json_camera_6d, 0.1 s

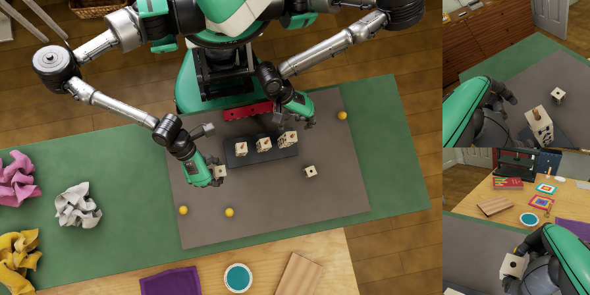R -5 70 881, 50 6 86, 13 98 -15, 16, tips 15 24 124, 15 65 125, 7 45 63, -10 42 56, -22 42 51. L 215 -61 904, -1 48 88, -100 0 -2, 39, tips 15 -10 124, 15 -83 125, 7 -44 73, -10 -41 63, -22 -40 57. Base. Camera 1865, 0 -14 -99
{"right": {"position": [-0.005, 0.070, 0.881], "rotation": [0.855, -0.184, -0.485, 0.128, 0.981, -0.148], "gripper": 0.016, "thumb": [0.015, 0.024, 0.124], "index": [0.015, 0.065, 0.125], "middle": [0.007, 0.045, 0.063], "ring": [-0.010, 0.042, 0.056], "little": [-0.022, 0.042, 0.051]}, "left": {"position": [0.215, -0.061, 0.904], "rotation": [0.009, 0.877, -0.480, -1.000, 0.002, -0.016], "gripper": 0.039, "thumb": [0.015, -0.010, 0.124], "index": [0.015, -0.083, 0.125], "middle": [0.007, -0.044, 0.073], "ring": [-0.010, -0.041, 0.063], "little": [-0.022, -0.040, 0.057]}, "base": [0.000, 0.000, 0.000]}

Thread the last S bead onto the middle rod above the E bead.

{"right": {"position": [0.008, 0.028, 0.852], "rotation": [0.851, -0.206, -0.482, 0.153, 0.977, -0.147], "gripper": 0.000, "thumb": [0.016, 0.037, 0.121], "index": [0.017, 0.055, 0.122], "middle": [0.007, 0.045, 0.063], "ring": [-0.011, 0.042, 0.056], "little": [-0.021, 0.041, 0.052]}, "left": {"position": [0.239, -0.079, 0.907], "rotation": [-0.056, 0.872, -0.487, -0.998, -0.067, -0.006], "gripper": 0.039, "thumb": [0.015, -0.009, 0.124], "index": [0.015, -0.084, 0.125], "middle": [0.007, -0.043, 0.074], "ring": [-0.010, -0.040, 0.065], "little": [-0.022, -0.040, 0.058]}, "base": [0.000, 0.000, 0.000]}
